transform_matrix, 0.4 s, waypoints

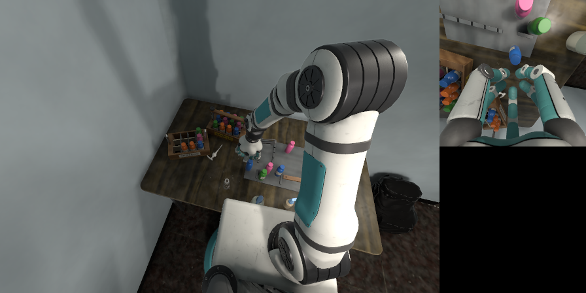R 443 152 159, 0 0 -100, -71 70 0, 27, tips 0 -22 146, 21 -7 146, 12 17 146, -12 18 146, -20 -6 147. Base. Camera 8 201 923, 51 10 -86, 20 -98 0
matrix: -0.704 -0.710 0.003 0.443 -0.710 0.704 0.004 0.152 -0.005 0.001 -1.000 0.159; gripper: 0.027; thumb: 0.000 -0.022 0.146; index: 0.021 -0.007 0.146; middle: 0.012 0.017 0.146; ring: -0.012 0.018 0.146; little: -0.020 -0.006 0.147
base: 0.000 0.000 0.000

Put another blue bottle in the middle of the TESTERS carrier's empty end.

matrix: -0.710 -0.704 0.002 0.441 -0.704 0.710 0.003 0.127 -0.004 0.001 -1.000 0.140; ring: -0.013 0.018 0.146; little: -0.020 -0.007 0.147
